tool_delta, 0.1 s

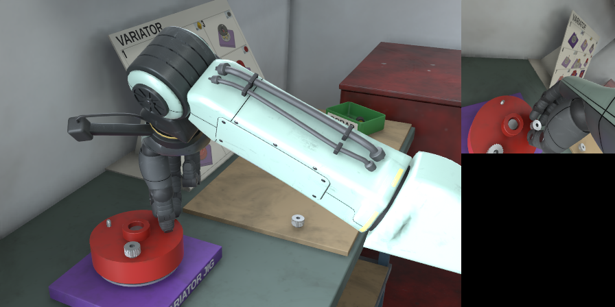R -87 386 621, 1 100 -1, -11 1 99, 17, tips 20 39 148, 31 74 150, 8 75 150, -13 49 70. Camera 1278, 0 43 90, 100 0 0

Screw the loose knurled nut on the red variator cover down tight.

R499500500500501463502t500499500i500501499m500502499r500500501
